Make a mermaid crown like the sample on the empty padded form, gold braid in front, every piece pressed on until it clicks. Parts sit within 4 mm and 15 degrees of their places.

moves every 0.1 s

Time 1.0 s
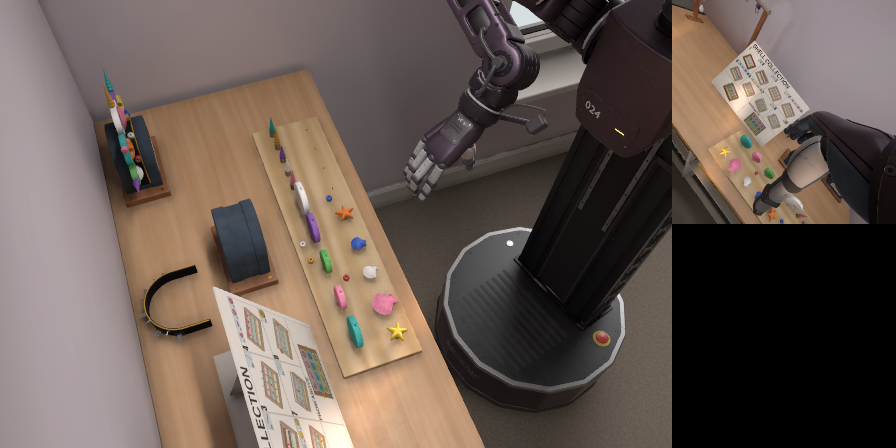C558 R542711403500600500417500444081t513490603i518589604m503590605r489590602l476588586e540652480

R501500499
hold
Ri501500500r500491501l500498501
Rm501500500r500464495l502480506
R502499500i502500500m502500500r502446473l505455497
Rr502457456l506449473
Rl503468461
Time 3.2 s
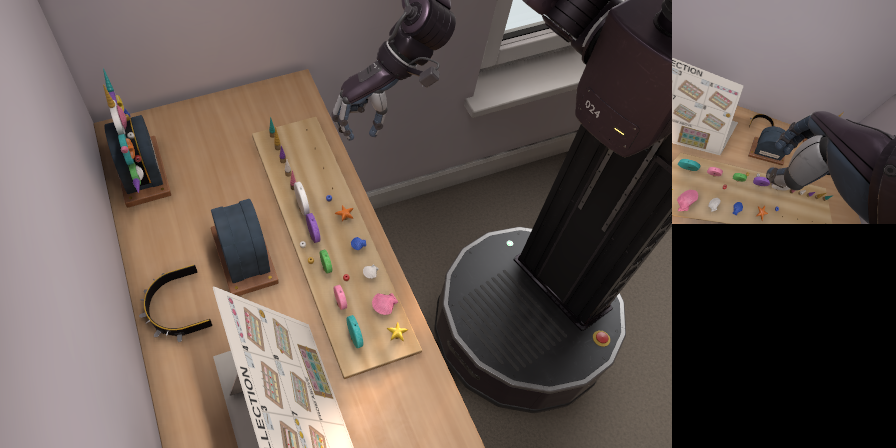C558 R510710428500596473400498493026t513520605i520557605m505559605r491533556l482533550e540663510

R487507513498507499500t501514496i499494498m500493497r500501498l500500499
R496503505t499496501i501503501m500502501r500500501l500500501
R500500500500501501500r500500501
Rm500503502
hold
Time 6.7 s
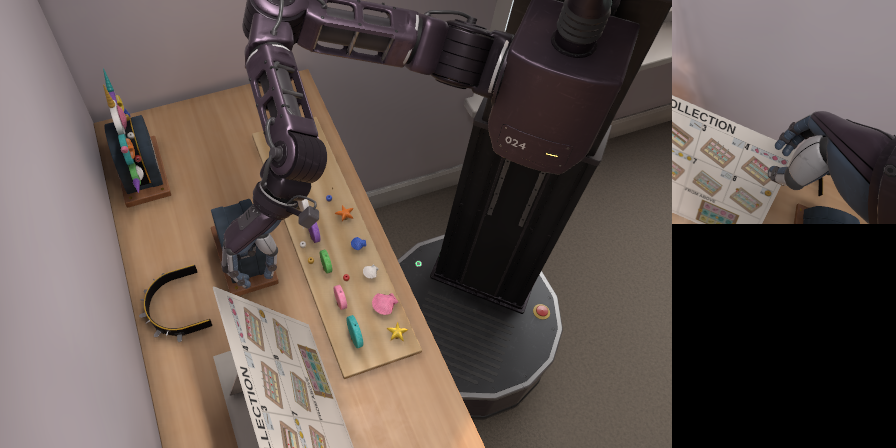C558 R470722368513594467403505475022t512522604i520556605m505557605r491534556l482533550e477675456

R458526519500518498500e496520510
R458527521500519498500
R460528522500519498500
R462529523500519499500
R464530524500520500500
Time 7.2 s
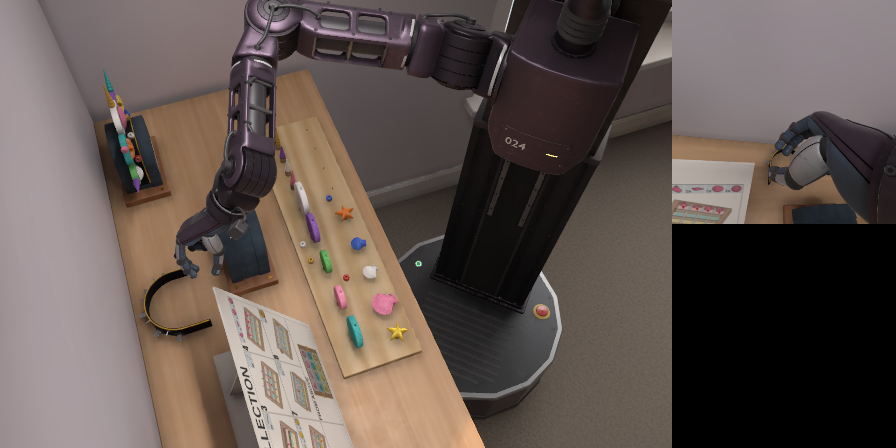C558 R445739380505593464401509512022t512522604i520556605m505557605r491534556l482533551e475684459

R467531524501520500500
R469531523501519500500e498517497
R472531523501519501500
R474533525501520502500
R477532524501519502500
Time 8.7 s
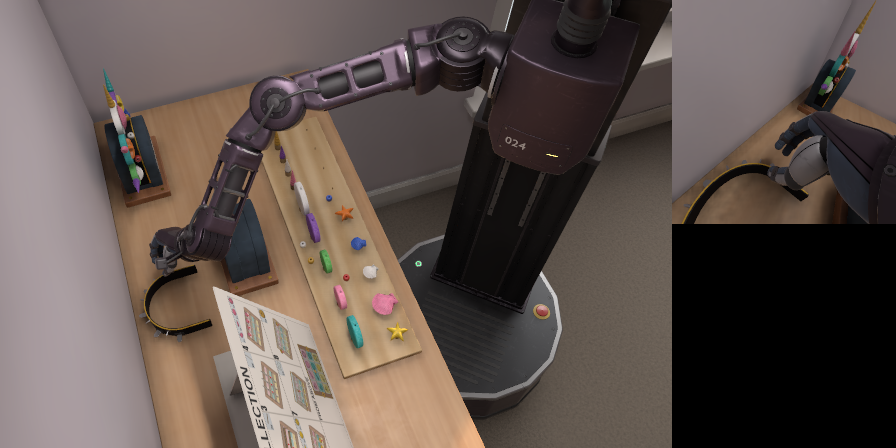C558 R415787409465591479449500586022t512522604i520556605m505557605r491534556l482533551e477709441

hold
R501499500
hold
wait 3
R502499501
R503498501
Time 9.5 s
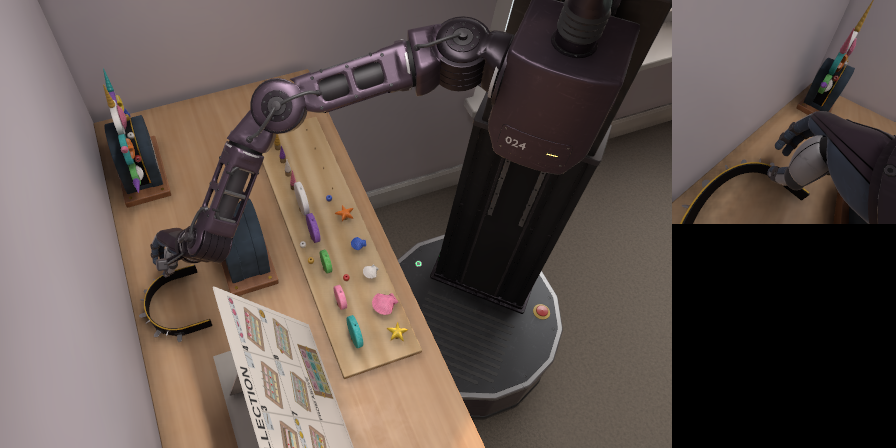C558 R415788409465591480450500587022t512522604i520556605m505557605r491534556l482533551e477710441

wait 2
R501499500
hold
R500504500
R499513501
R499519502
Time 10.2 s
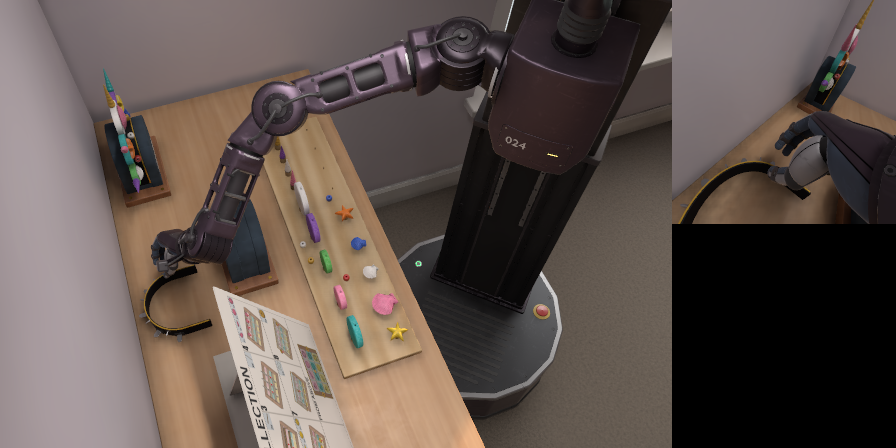C558 R415790409465591479450500587022t512522604i520556605m505557605r491534556l482533551e478711440

R499519502
R501517500
R502513500
R501508501
R501504501
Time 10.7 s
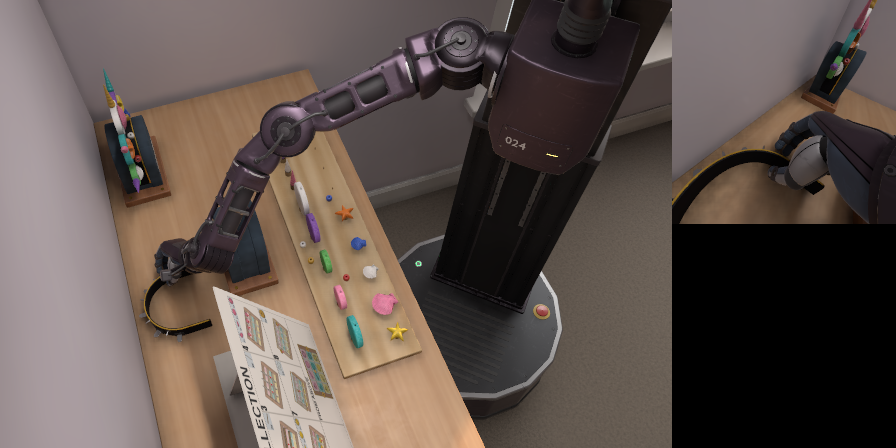C558 R415799409465591479450500587022t512522604i520556605m505557605r491534556l482533551e481718436

R501502500
hold
hold
hold
Rt500505500i500496500m500495500
hold
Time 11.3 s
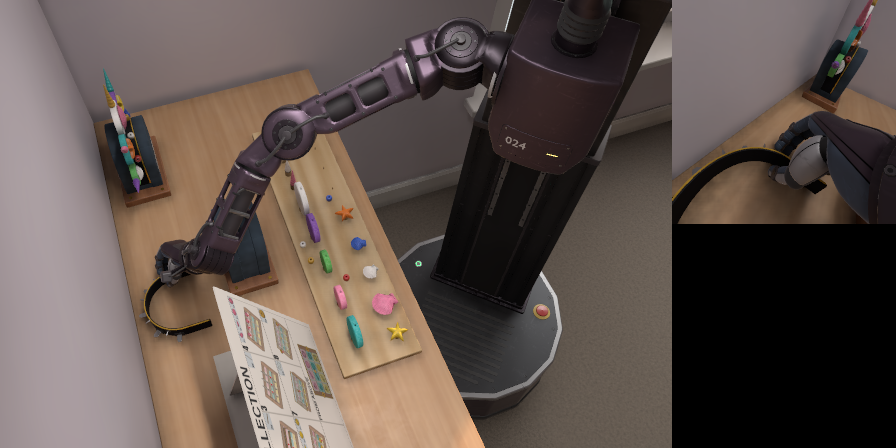C558 R415799409465591479450500587020t512523604i520556605m505556606r491534556l482533551e481719435

Ri500495500m500494500
Rt500504500i500495500m500494500
Rt500504500i500495500m500494500
Ri500495500m500494500
Rt500504500i500495500m500494499
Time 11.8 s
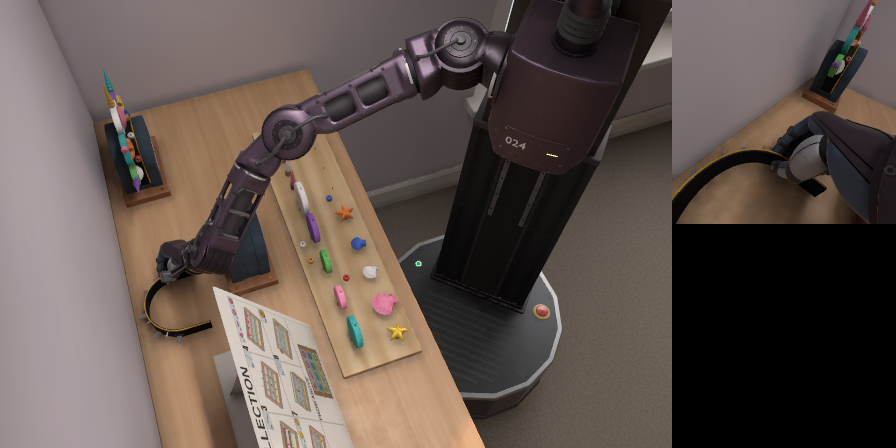C558 R415799409465591479450500587004t512530604i520547605m505546606r491534556l482533551e481719435

Rt500504500i500495500
Rt501503499i499498499
Rt501511496i498496498m499494497r500500498l501500498
Rt502519491i498493496m499490494
Rt502521491i498492496m499489494r500500497
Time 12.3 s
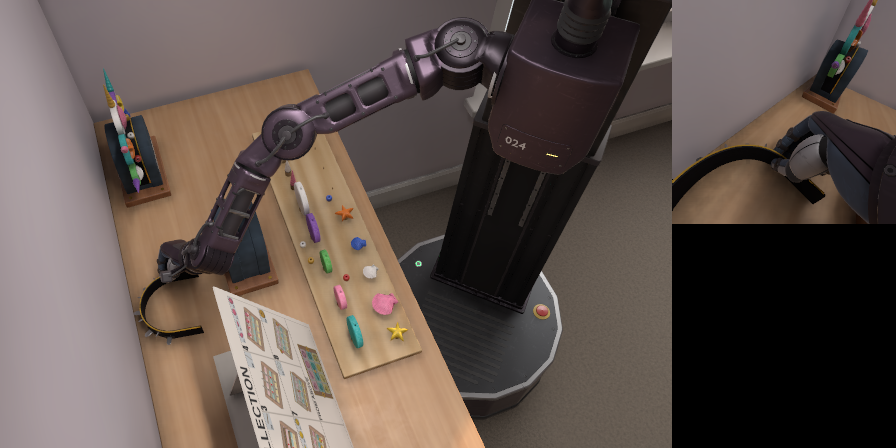C558 R415799409465591480450500587000t513532604i519544605m505544605r492534554l482533549e481719435

R502498500i498491496l501500498
R502495501r500500498
R501491501r500500498l500500498
R501488500r500500498l500500498
R501484500
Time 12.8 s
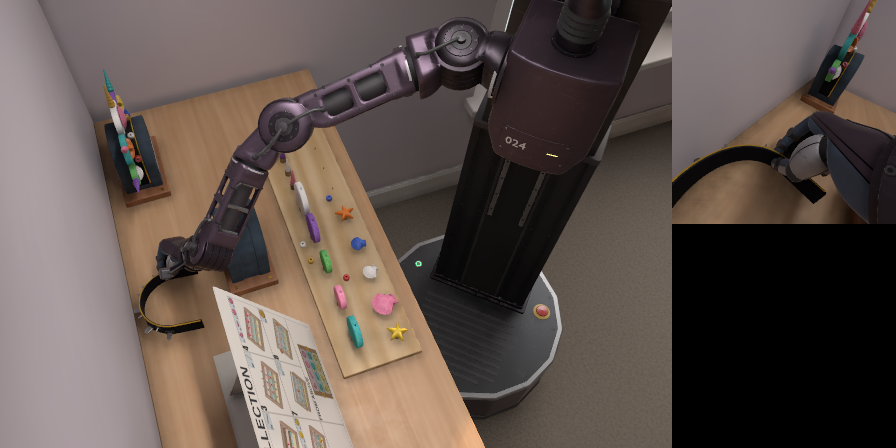C558 R415796409465591480450500587000t513532604i519543604m505543605r492533551l482533546e480717437

R501480500r500500498l500500498
R502479501498500499500e493482511
R503480501495499497500
R504478501491497494500r500501498l500501498
R506473501488497492500
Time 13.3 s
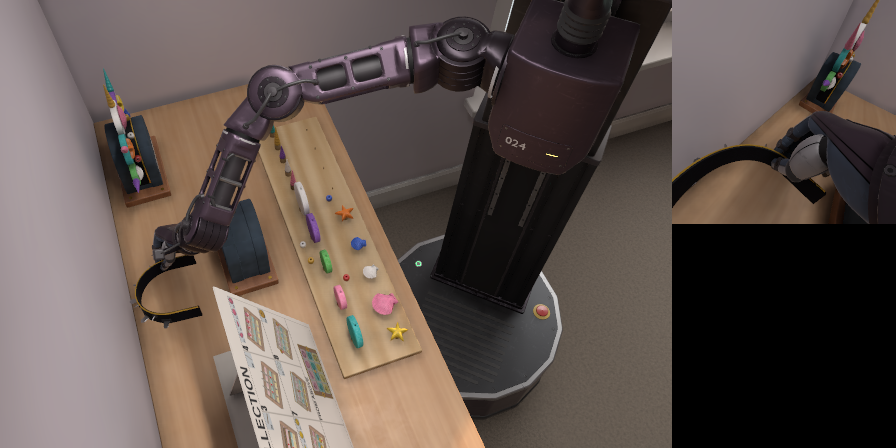C558 R416785409471591470448511585000t513532604i519543604m505543605r492534548l482534544e476707446

R508467501487497491500
R509463501487496491500
R510461501486496491500
R510461501486496491500t501520491r500501499l500501500
R511459501487496491500
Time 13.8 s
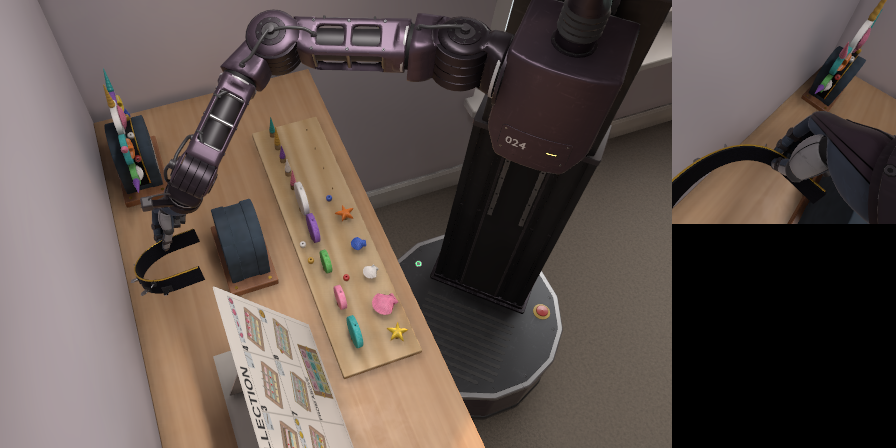C558 R421765409489584447447540575000t513533604i519543604m505543605r492535547l482535543e475698466

R511459502487495491500
R509468504489496493500
R504487507495497498500r499501500
R500500505
hold
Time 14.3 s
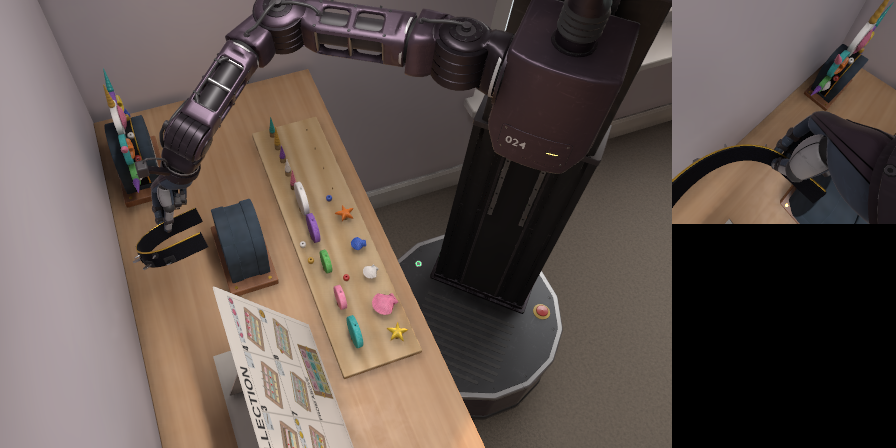C558 R423755411497578437446552567000t512533604i519543604m505543605r491536547l481535543e477696476

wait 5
R501500500
hold
hold
Rt500519491
hold
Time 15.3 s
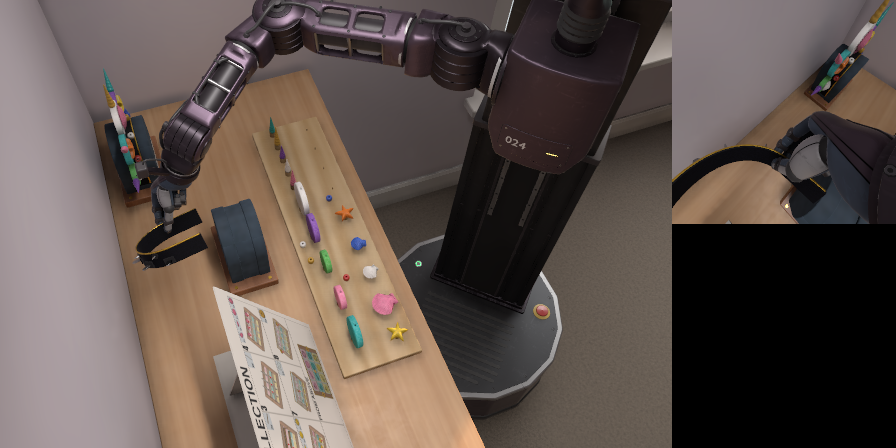C558 R423755411497578437447552567000t512533604i519543604m505543605r491536547l481535543e477696476

B500501499
B499503492
B498509478
B497515461
B496520447
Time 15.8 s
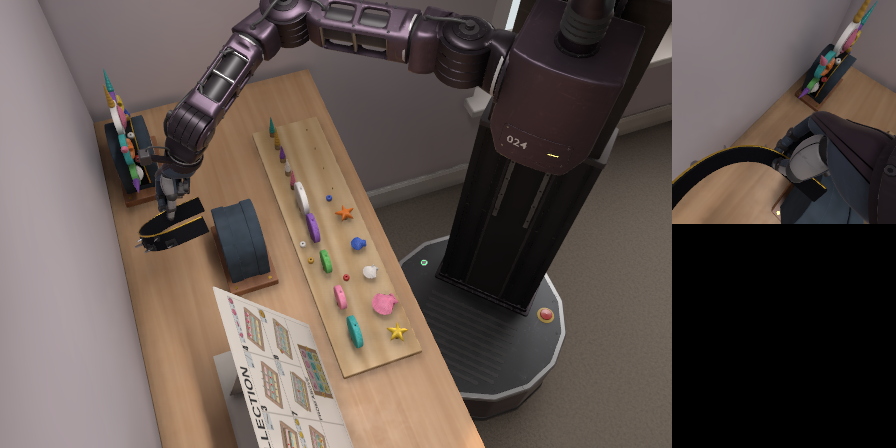C558 R424756418494578438450552569000t512533603i519543604m505543605r491536547l481535543e483696483

B495524438
B495527432
B495527431
B495526432
B495524438
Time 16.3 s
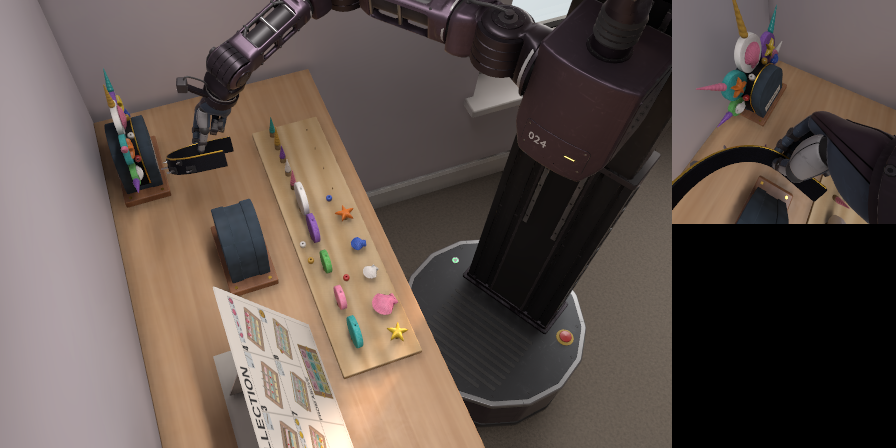C558 R436755461478578441470552580000t512533603i519543604m505543605r491536547l481535543e507696506

B496520448
B497515461
B498509477
hold
hold
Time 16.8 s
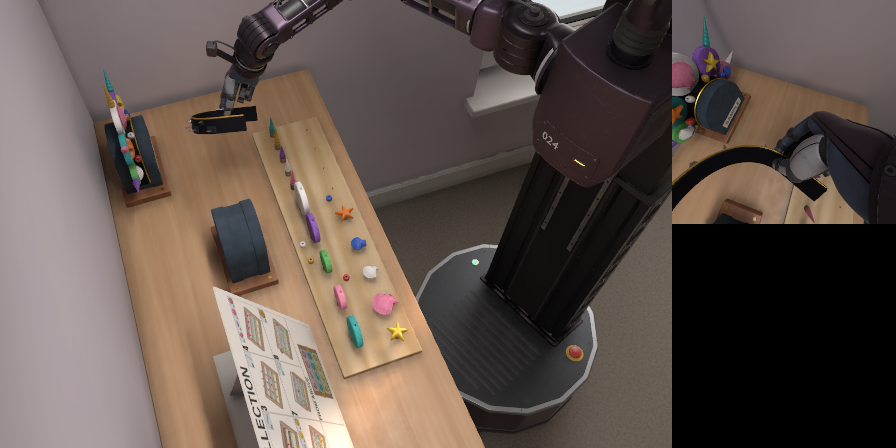C558 R445755479471578444480552583000t512533603i519543604m505543605r491536547l481535543e521696515

R498509501504500501500 B500500500
R496520504508500502500
R494531505512501503500
R492539506515502503500
R490543506517502503500
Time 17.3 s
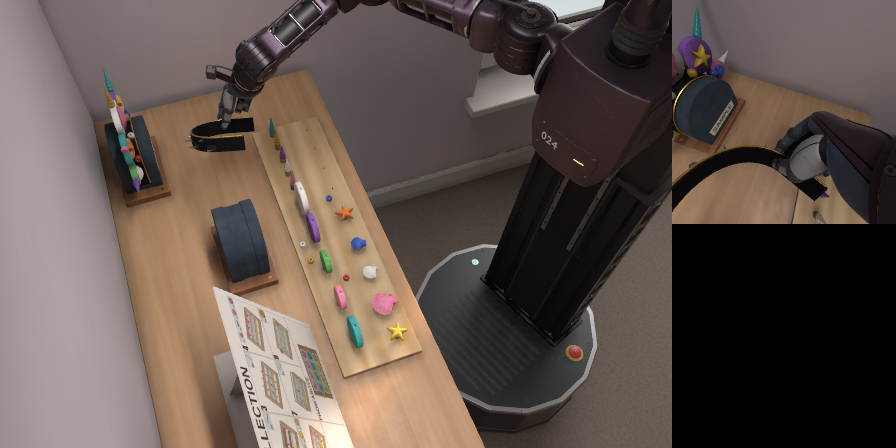C558 R442768482467585458480537591000t512533603i519544604m505544605r491536547l481535543e517698509

R490542505517502503500
R492539504517502504500
R493537503517502504500
R495529501514502503500e488520465
R497521500511502502500
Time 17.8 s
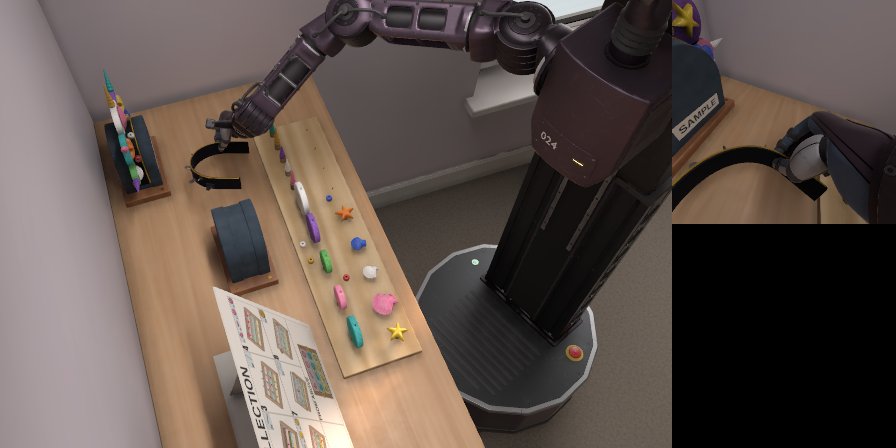C558 R437789485462591485481508598000t512533603i519543604m505544605r491536547l481535543e508709491

R499512500507502502500
R501507500504501501500
R501503500502500500500
R501501500501500500500
hold
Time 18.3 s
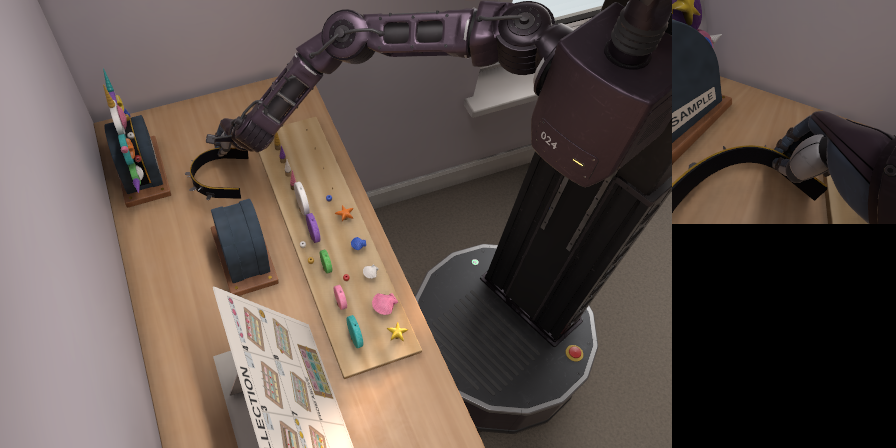C558 R436793485460592493483500598000t512533603i519543604m505544605r491536547l481535543e507713485

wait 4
R501498500
hold
hold
hold
R502503500
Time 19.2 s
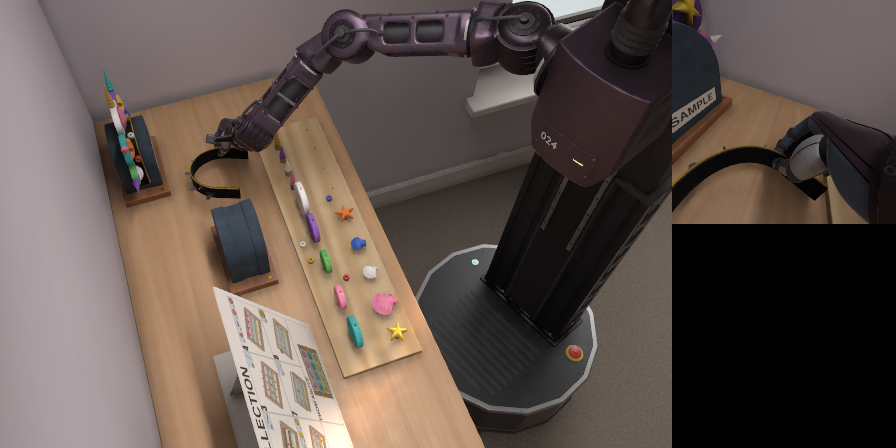C558 R436793485460592493483500598000t512533603i519543604m505544605r491536547l481535543e507713485

R502508500
R502510499
R502509499
R501507500
R501506500
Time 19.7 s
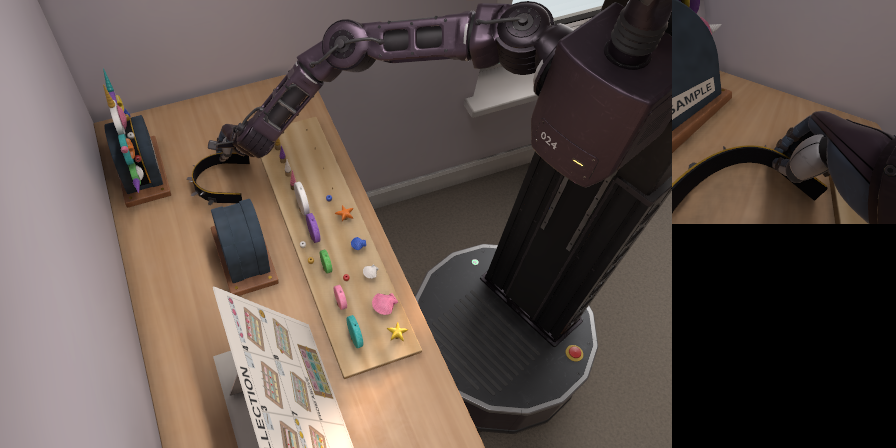C558 R436798485460592493483500598000t512533603i519543604m505544605r491536547l481535543e508716483

R501504500
R501502499
hold
hold
R502499500
Rt501518492
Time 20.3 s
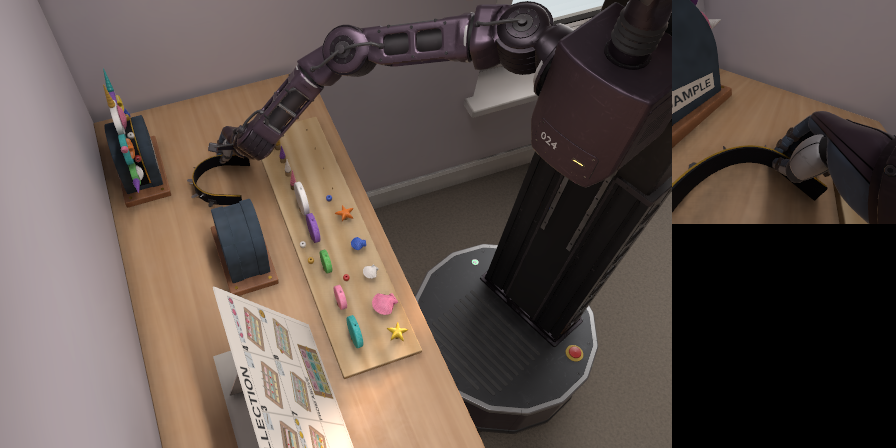C558 R436799485460592493483500598000t512533603i519543604m505544605r491536547l481535543e508718482

Rt501514495i499493497m500492496
Rt500505499i500498499m500497499
Rt500499500i500501500m500501500
Rt500497499i500504500m499504500
Rt500496499i500505500m499505500
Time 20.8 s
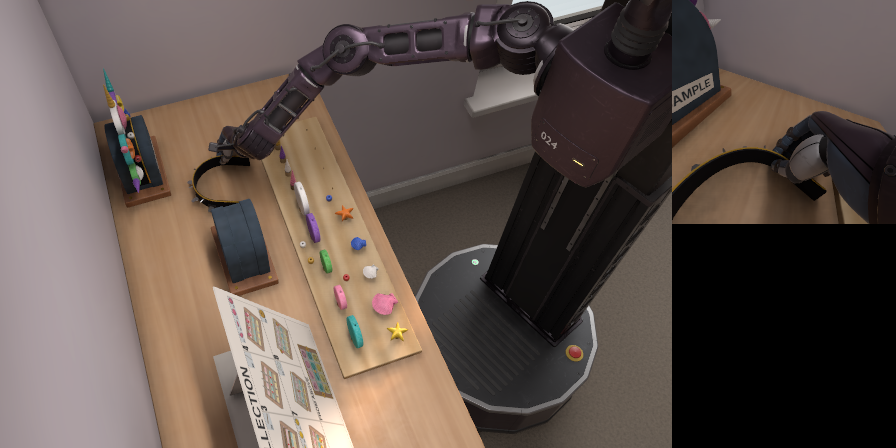C558 R436799485460592493483500598003t512530604i520545604m505545605r491536547l481535543e508717482

Rt500490500i500511501m500514500r500500501l501498502
Rt501492501m500511500r500498505l500499502
Rt501495501m500507500r500499504l500499505
Ri500503500m500501500l500499503
Rr500500502l500500502
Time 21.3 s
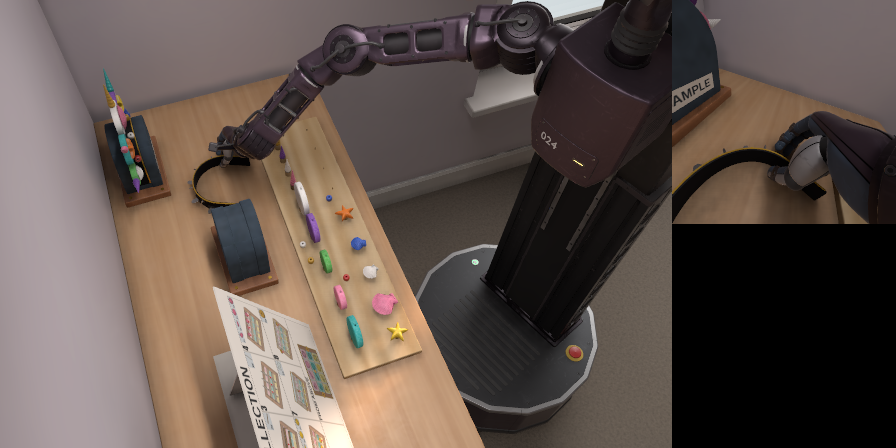C558 R436799485460592493483500598022t513522604i520556605m505557605r491534551l481533547e508717482

Rl501500501
R501496500r500500502l501500501
R501493500l501500501
R501488500r500500502l500500501
R501484499l500500501
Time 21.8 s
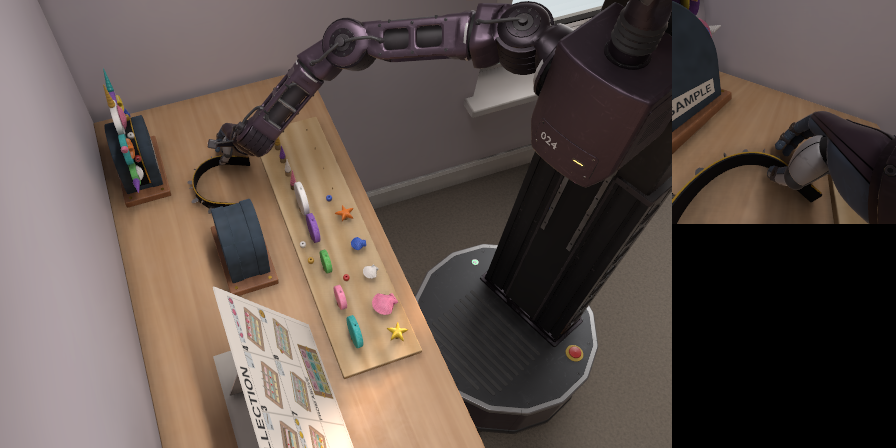C558 R436796485460592493483500599023t513522604i520557605m505557605r491534554l482533549e508716484

R501480500
R501477499r500500501
R503472494500498500500l500500501
R504470489501495500500
R505471483502490499500e501481512
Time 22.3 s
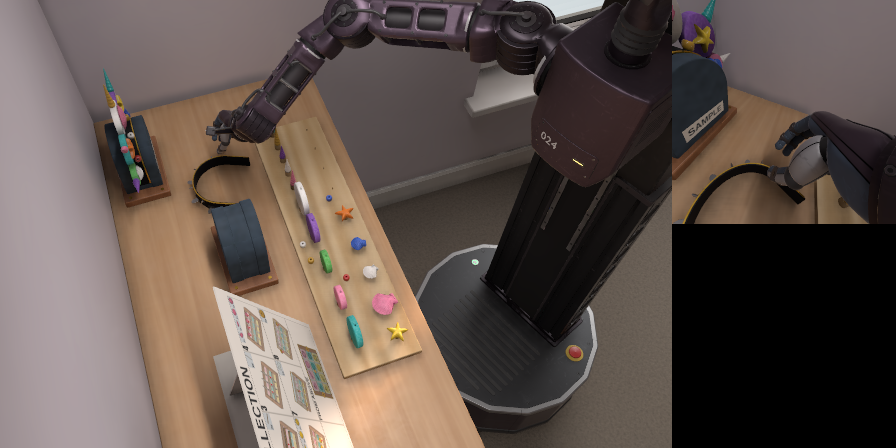C558 R437782482461592492478499597023t513522604i520557605m505557605r491534555l482533550e508707491

R506473477502485497500
R508475474502481497500
R508478473502481497500
R508479472501481497500
R508480471501481497500
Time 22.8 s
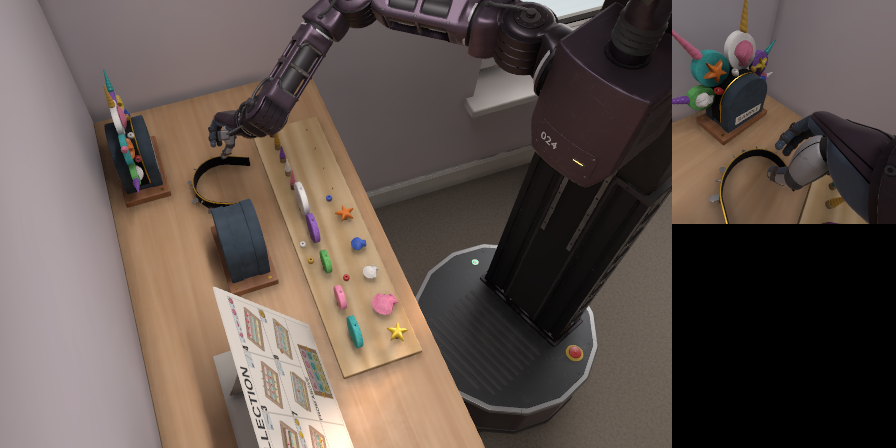C558 R440771469469594484449498586023t513522604i520557605m505557605r491534555l482533550e510700497

R509482472501481498500
R509483472501481498500
R509483472501481498500
R509485473501481498500
R509485474500481498500
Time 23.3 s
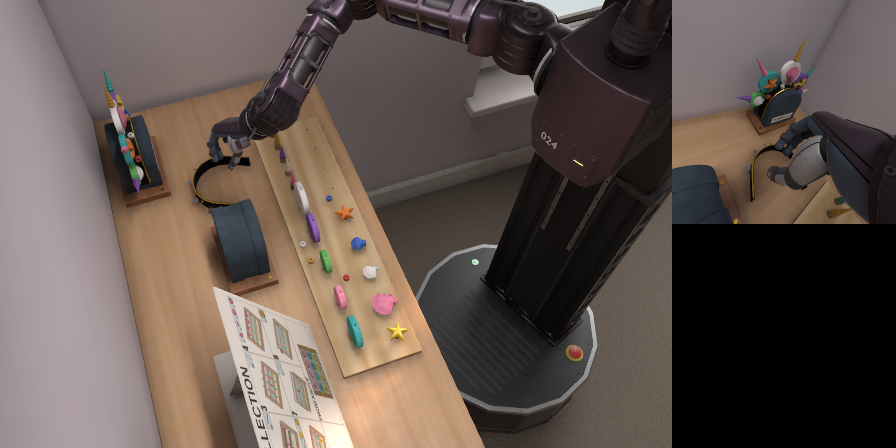C558 R446762453481595477420499560023t513522604i520557605m505557605r491534555l482533550e511697500

R509486475500481498500e501493503
R509487476500480498500e500492502
R509488477500480498500
R509489478500481498500
R508489479500481499500
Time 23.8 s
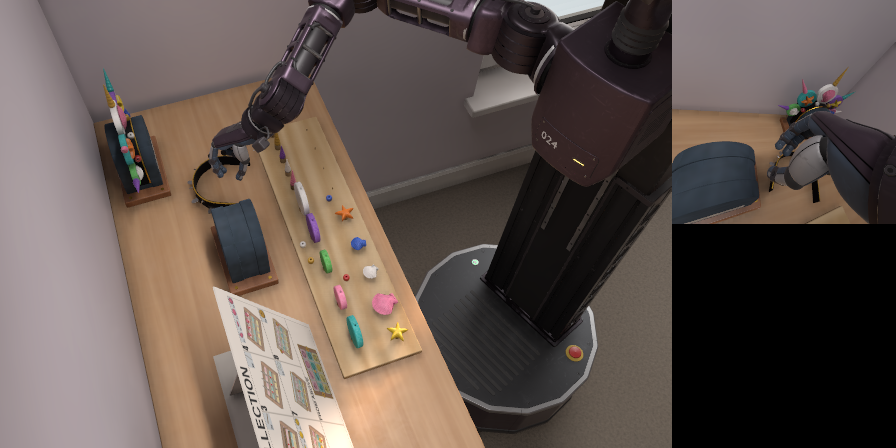C558 R450755440494596473404502528023t513522604i520557605m505557605r491534555l482533550e511694500

R509490480500481499500
R509491481500481499500
R509492483500481499500
R508493484500481499500
R508494486500481499500
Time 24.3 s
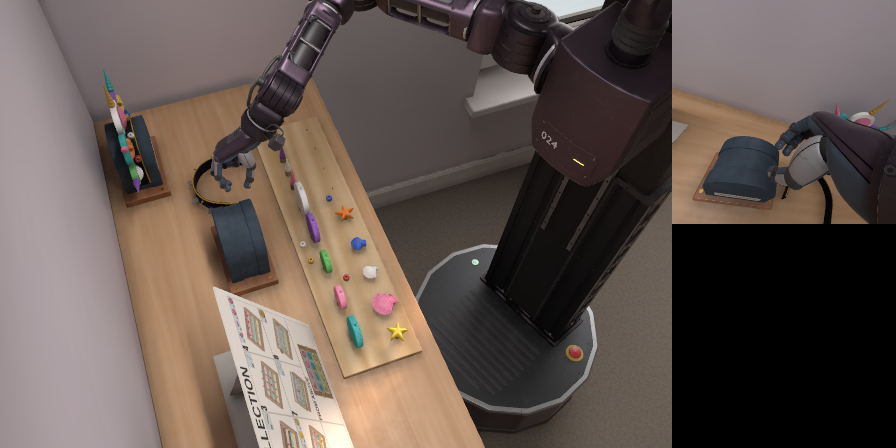C558 R454752432504596473400504497023t513522604i520557605m505557605r491534555l482533550e511693501

R509495487499480500500
R509496489499480500500
R508497490500481500500
R507499492500481501500
R508501493500481501500
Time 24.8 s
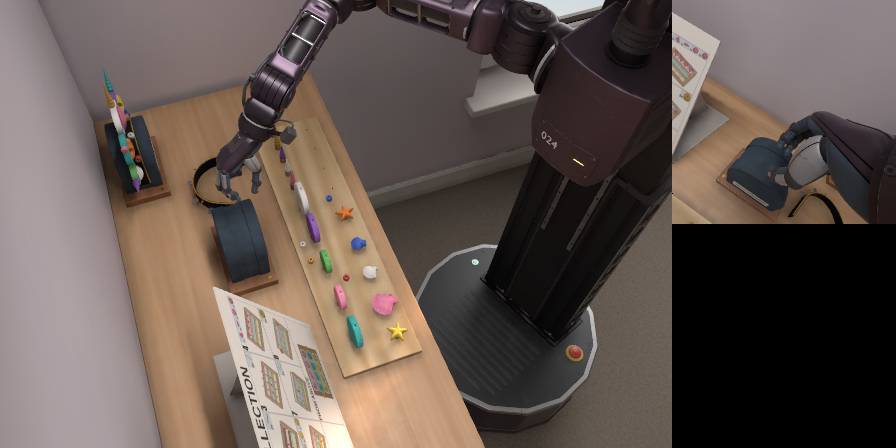C558 R459750426514596476409503459023t513522604i520557605m505557605r491534555l482533550e511692500

R508502496500481501500
R508504497500480501500
R507506499500480501500
R507508501500481501500
R506507502500485502500
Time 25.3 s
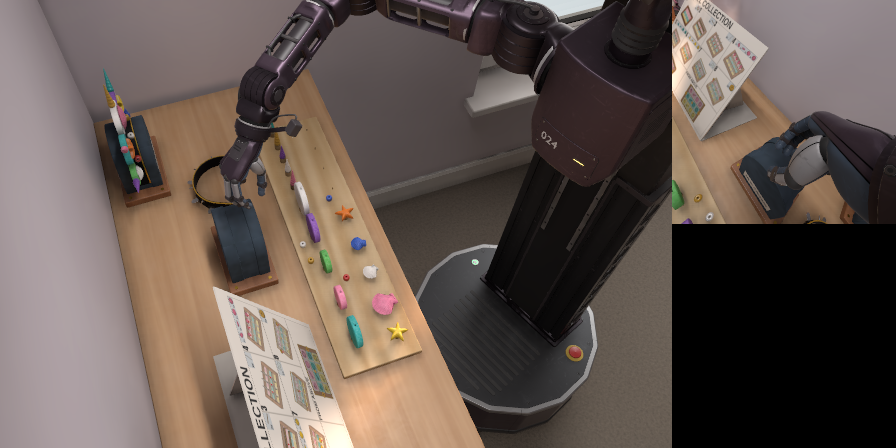C558 R462753425520596481427502432023t513522604i520557605m505557605r491534555l482533550e511694500

R505506502500489502500e499501500
R504503502501494501500
hold
hold
hold
B500498501
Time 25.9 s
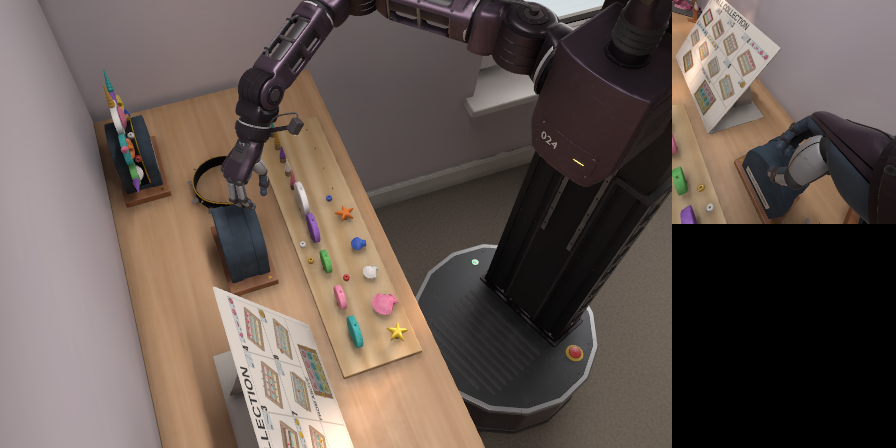C558 R463755426520597484434501425023t513522604i520557605m505557605r491534555l482533550e511694500

R501500499 B499490504
B498479509
B497468513
B496459517
B495452520
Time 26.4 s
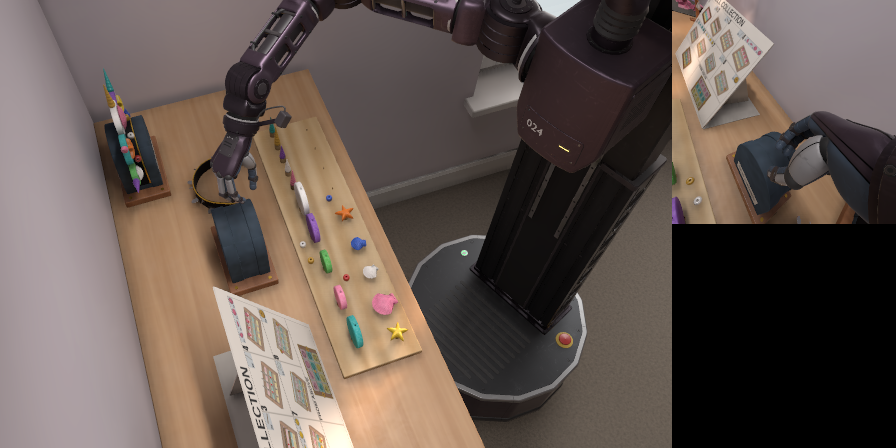C558 R457755431521597485437501423023t513522604i520557605m505557605r491534555l482533550e502695506

B495448522
B495447522
B495446522
B495449521
B496455520
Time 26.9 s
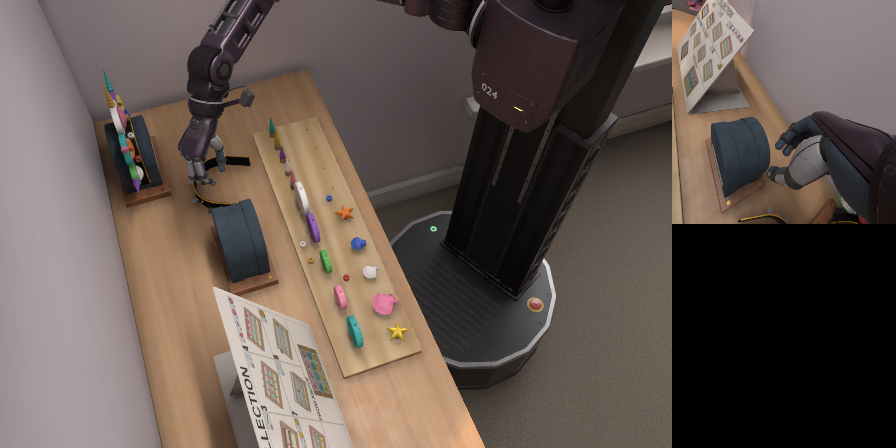C558 R441755441522597486443501418023t513522604i520557605m505557605r491534555l482533550e480695520

B497462517
B497470513
B498480508
B499491504
hold
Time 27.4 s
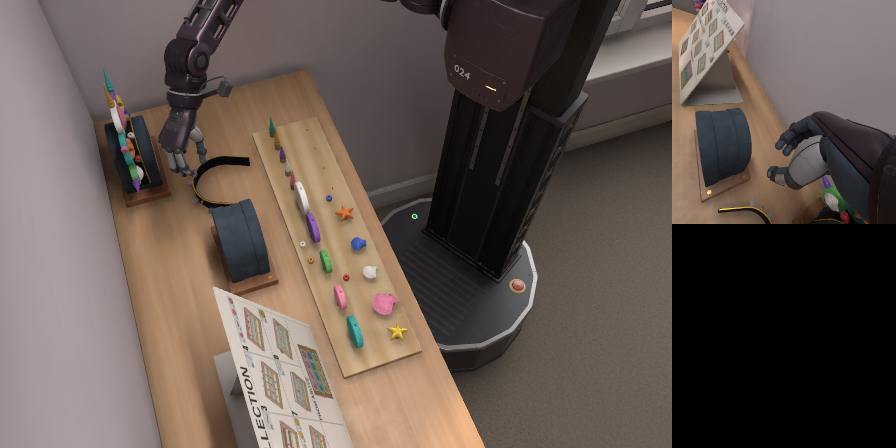C558 R433755445523597487447501415023t513522604i520557605m505557605r491534555l482533550e469694525

hold
hold
hold
R501503503500496500500
R503507503500492501500
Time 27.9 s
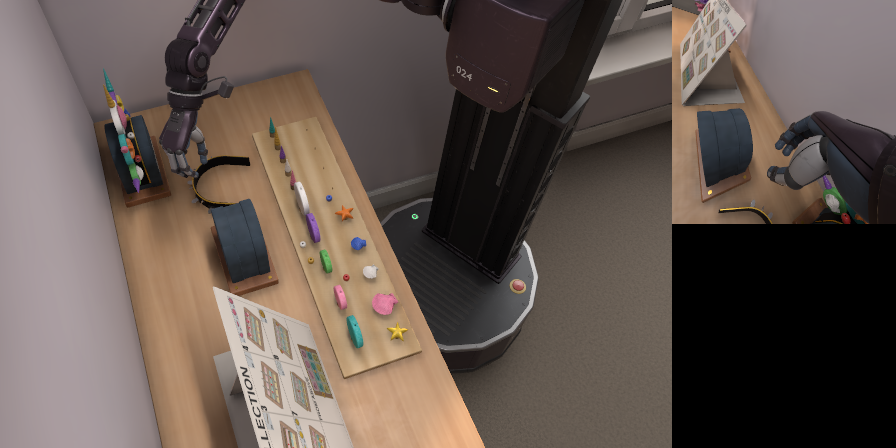C558 R434755445523597488448501415023t513522604i520557605m505557605r491534555l482533550e469695525

R504513505500488502500
R504520509500484503500
R503527512500482503500
R503533513501483503500
R502541512501488502500
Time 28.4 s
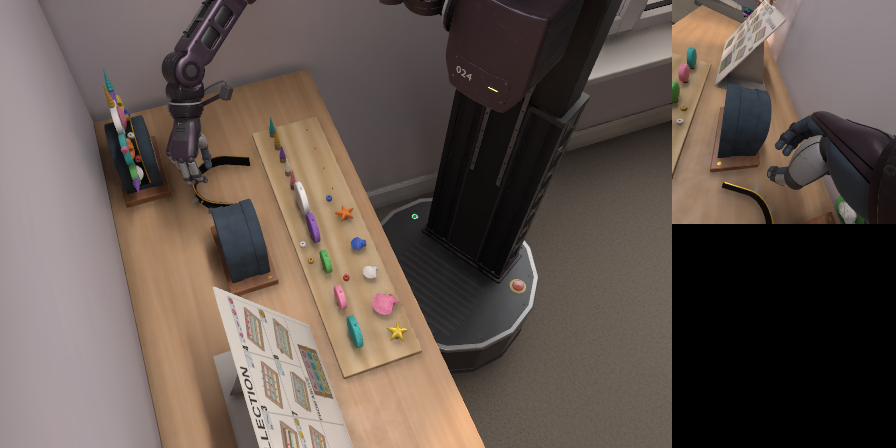C558 R435768450521598495475500403023t513522604i520557605m505557605r491534555l482533550e469701523

R501545511500494501500
R501540508
R501532505
R501520502
R502512500e500505495
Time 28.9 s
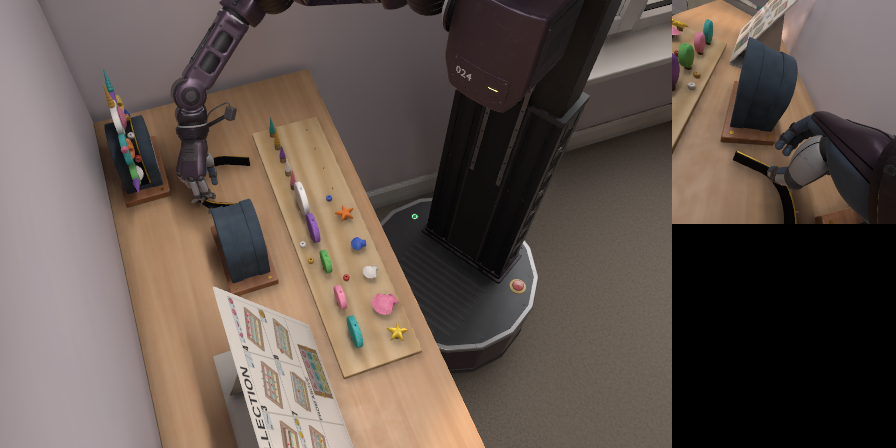C558 R435787454521598496480500402023t513522604i520557605m505557605r491534555l482533550e469711519

R501506500e499501495
hold
hold
hold
R498506498500503500500
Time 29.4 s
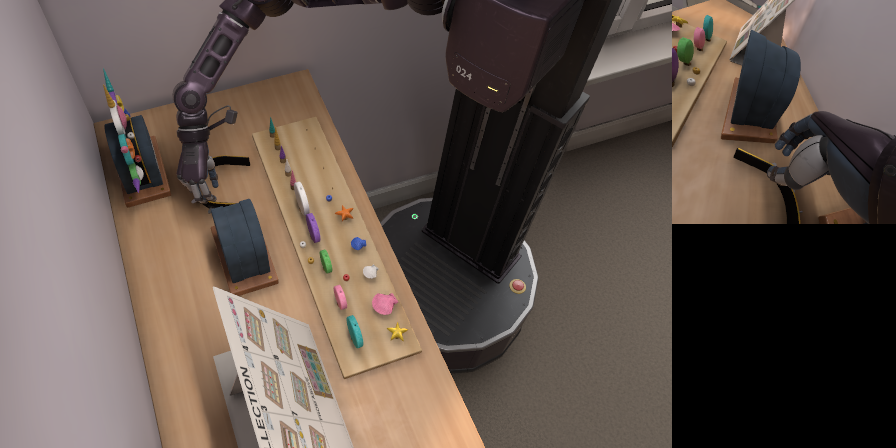C558 R435788454521598496480500402023t513522604i520557605m505557605r491534555l482533550e469711518

R495513497501506501500
R497518498501505501500
R499518500
R501516500
R501511500
